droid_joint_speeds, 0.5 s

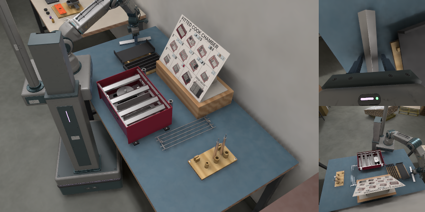R joints 59 64 26 80 -35 44 62, 498 -408 14, 0 0 -100, -99 -14 1, 55. Torso joints 542. Base. Camera -1284 -351 1252, 67 -9 -74, -13 -99 0

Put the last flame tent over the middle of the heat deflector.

[0.01, -0.03, 0.01, 0.01, 0.01, 0.02, -0.01, 1.00, 0.000, 0.000, 0.000, 0.000]
